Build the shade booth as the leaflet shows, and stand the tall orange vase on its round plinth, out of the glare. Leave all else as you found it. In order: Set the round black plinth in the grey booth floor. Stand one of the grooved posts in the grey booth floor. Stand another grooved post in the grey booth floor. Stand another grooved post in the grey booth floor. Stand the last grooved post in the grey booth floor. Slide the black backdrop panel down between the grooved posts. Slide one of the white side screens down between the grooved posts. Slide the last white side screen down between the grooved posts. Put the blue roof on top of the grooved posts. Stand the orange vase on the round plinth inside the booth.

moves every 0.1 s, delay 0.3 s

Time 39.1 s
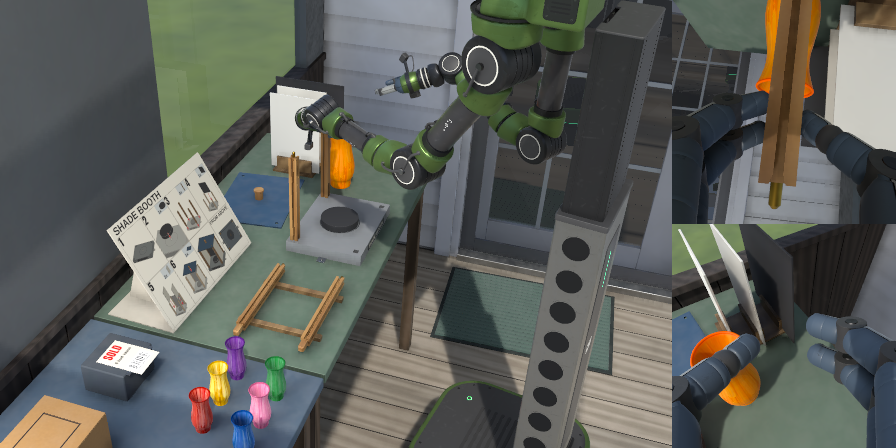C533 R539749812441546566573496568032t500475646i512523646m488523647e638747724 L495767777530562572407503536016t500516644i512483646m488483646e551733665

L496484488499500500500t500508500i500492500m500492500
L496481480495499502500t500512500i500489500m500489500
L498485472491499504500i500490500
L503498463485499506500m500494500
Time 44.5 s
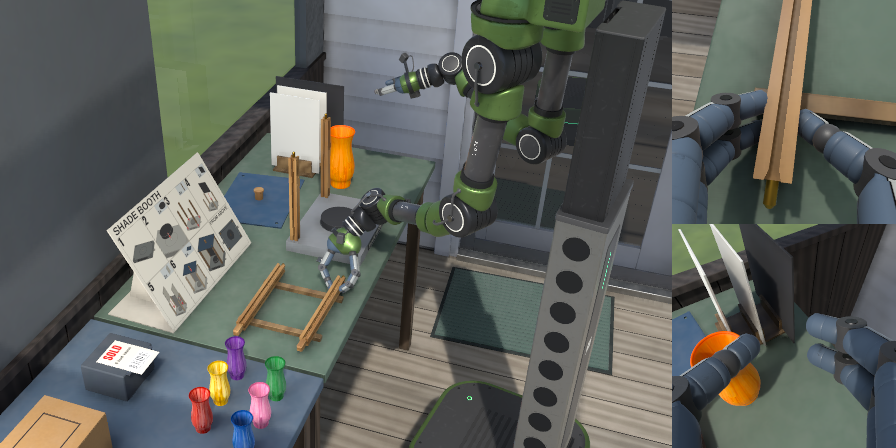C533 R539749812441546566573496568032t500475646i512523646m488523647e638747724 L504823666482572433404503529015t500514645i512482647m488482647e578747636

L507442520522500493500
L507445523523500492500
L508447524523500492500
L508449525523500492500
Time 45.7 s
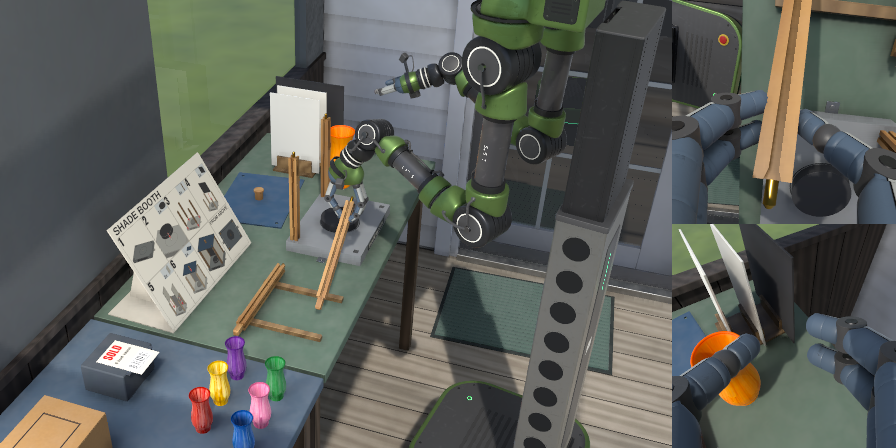C533 R539749812441546566573496568032t500475646i512523646m488523647e638747724 L510778686502600492405504532015t500514645i512482647m488482647e585747627

L508465516524500491500
L508466516524500491500
L508468516524500492500
L508471516524500492500
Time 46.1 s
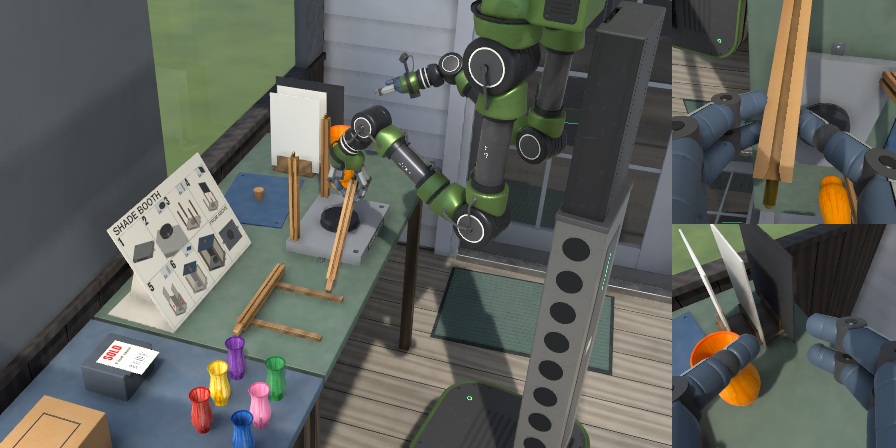C533 R539749812441546566573496568032t500475646i512523646m488523647e638747724 L512767692511598518406505534015t500514645i512482646m488482647e585747627

L508475515524500492500
L507480514523500492500
L506487512522501492500
L505497509518501493500
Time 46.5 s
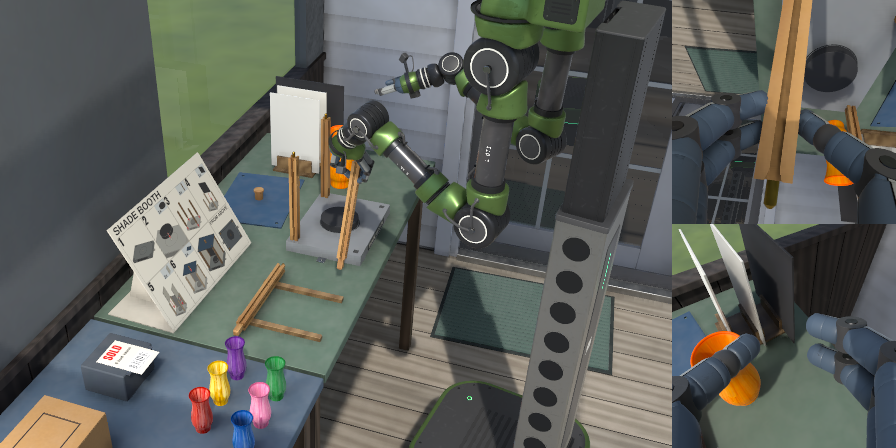C533 R539749812441546566573496568032t500475646i512523646m488523647e638747724 L515757698519589542406504535015t500515645i512483646m488482646e585747627

L503505505514500495500
L502506503509500497500
hold
hold
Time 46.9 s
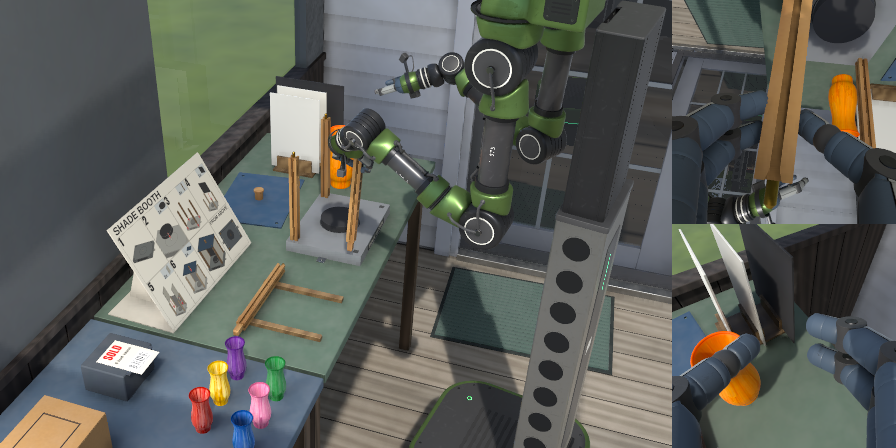C533 R539749812441546566573496568032t500475646i512523646m488523647e638747724 L517754702526576560407504536015t500515645i512483646m488482646e587747626

L501500499
hold
hold
L500503499501499498500
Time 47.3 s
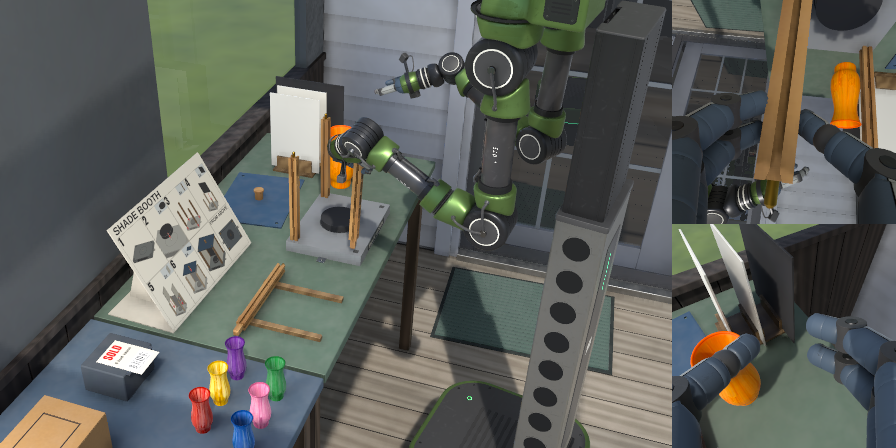C533 R539749812441546566573496568032t500475646i512523646m488523647e638747724 L517755703528571564407503536015t500515645i512483646m488482647e589747625

L500506500502499496500
L500508500502499496500
L500508500
L501507499
L501507499
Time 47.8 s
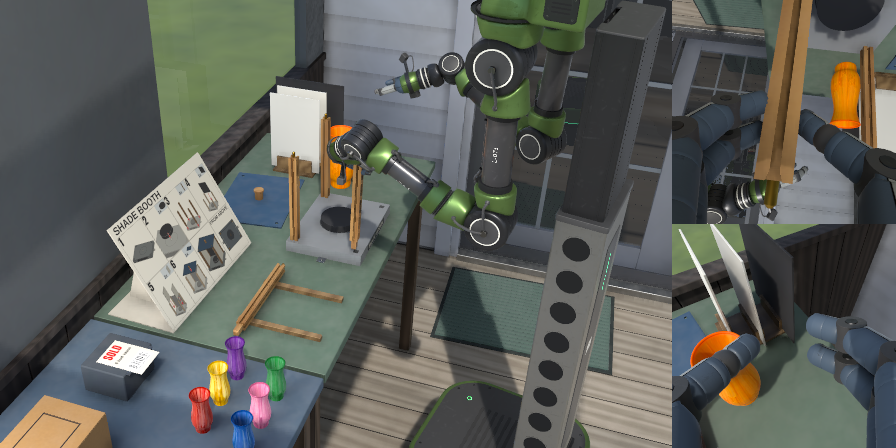C533 R539749812441546566573496568032t500475646i512523646m488523647e638747724 L517756703529570565407505536015t500515645i512483646m488482647e590747625

L501509499
L501511499
L501514498
L501516498
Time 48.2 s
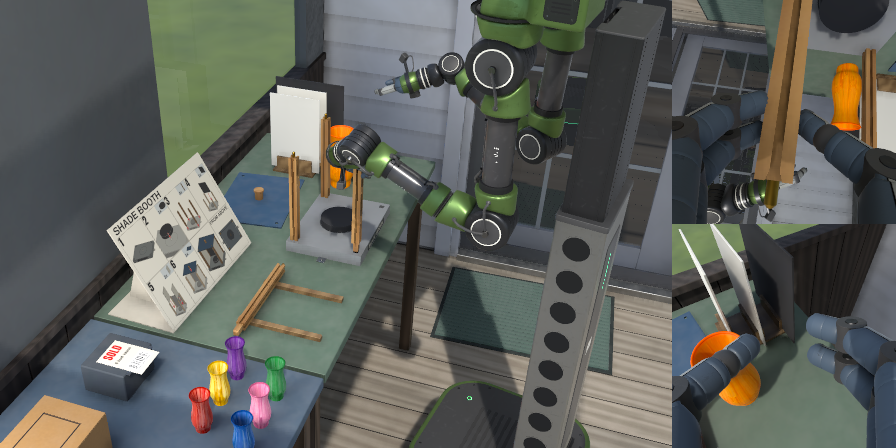C533 R539749812441546566573496568032t500475646i512523646m488523647e638747724 L517759703530569566407506536015t500515645i512483646m488482647e590747625

L501521498
L501524498
L501524498t500477489m500522490
L501521499
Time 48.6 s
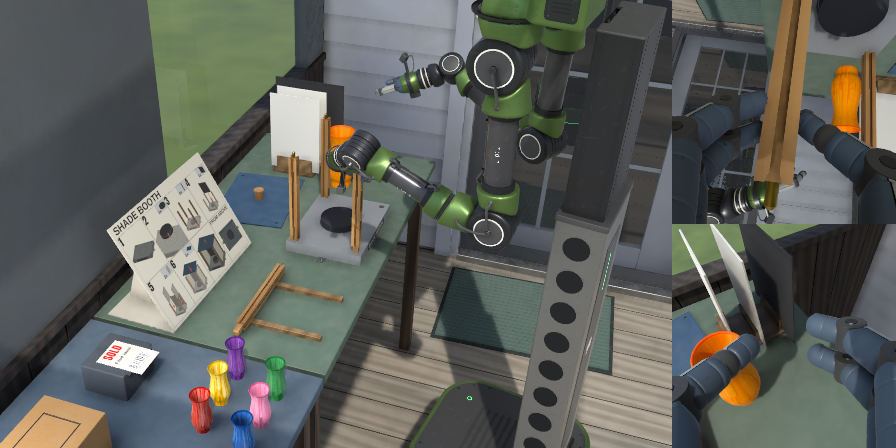C533 R539749812441546566573496568032t500475646i512523646m488523647e638747724 L516761703530569566407506536015t500514645i512482646m488482646e591747624

L502517499
L502511499
L502504499t500475487i500520492m500520492
L502499499
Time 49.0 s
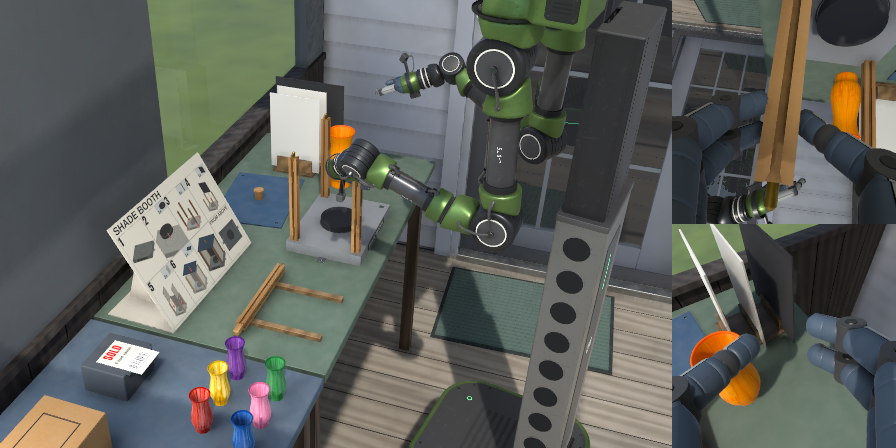C533 R539749812441546566573496568032t500475646i512523646m488523647e638747724 L516767703530569567407506536015t500514644i512483646m488482646e592747624

L501498499
L501498499
hold
hold
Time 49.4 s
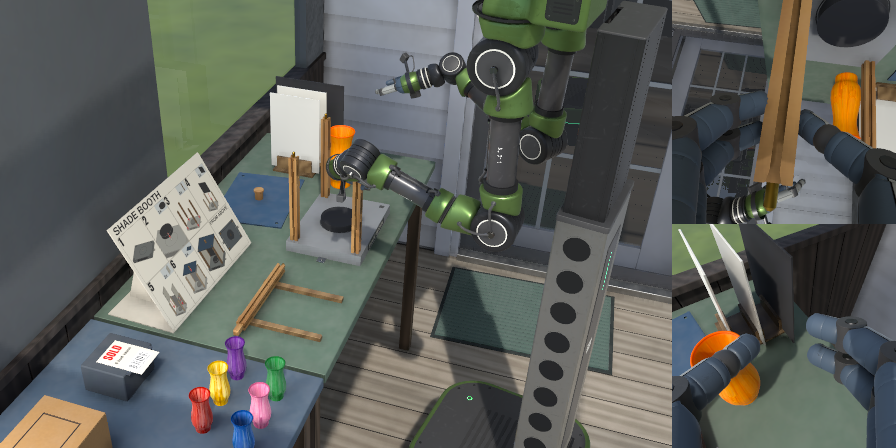C533 R539749812441546566573496568032t500475646i512523646m488523647e638747724 L517767703529569566407506535015t500514644i512482646m488482646e592747624

hold
hold
hold
hold
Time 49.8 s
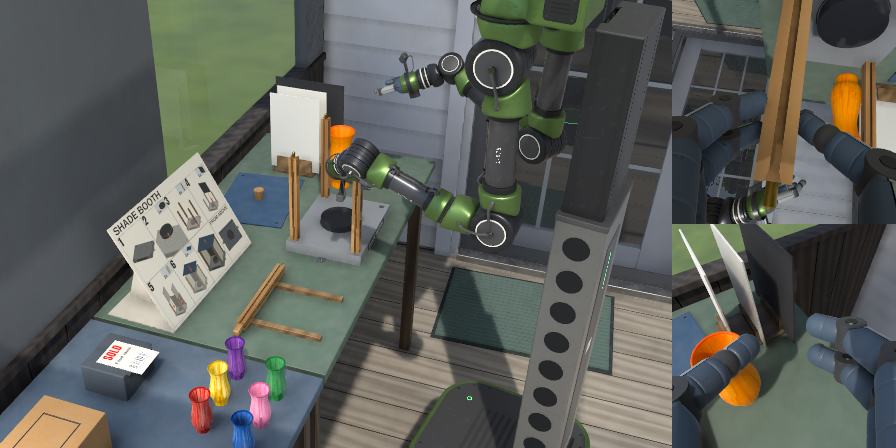C533 R539749812441546566573496568032t500475646i512523646m488523647e638747724 L517767703530569566407506536015t500514644i512482646m488482646e593747624

Lt500487495i500510497m500511497
L501500500t500501500i500501500m500501500
Lt500502500i500499500m500499500
L500500499t500502500i500497500m500497500
L498492494t500503500i500496500m500496500
L496484489499500500500t500509500i500492500m500492500
L495482484496500502500t500514500i500490500m500490500
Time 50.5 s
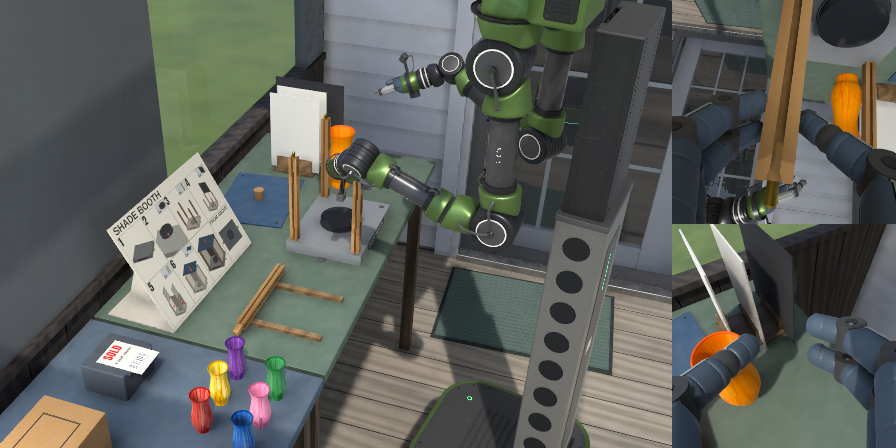C533 R539749812441546566573496568032t500475646i512523646m488523647e638747724 L517766703530569566407506536019t500517645i512481646m488481647e593747624

L494488481492500503500m500493500
L492505479486500505500m500496500
L490522477481500506500
L487536478478500508500m500499500
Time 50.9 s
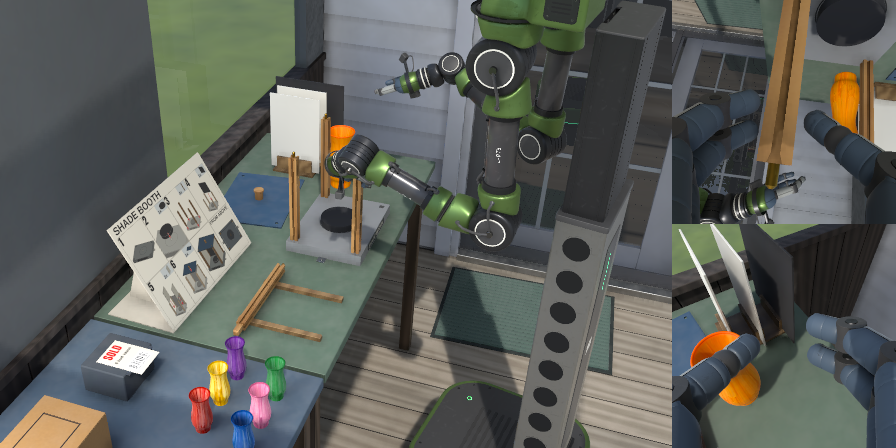C533 R539749812441546566573496568032t500475646i512523646m488523647e638747724 L515763700529570565407506535034t500525645i512474646m488473647e592747624

L483545480476500509500
L477548484476500509500
L470547487475500509500
L462543491475500509500
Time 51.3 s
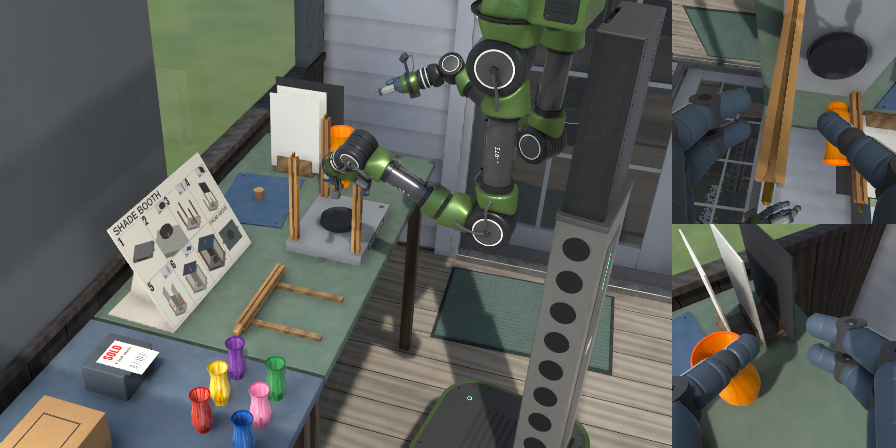C533 R539749812441546566573496568032t500475646i512523646m488523647e638747724 L513766694526580555406507534045t500532645i512470646m488470647e590747625

L454540493475500510500
L449535494476500510500
L446532495476500510500
L446529493476500510500
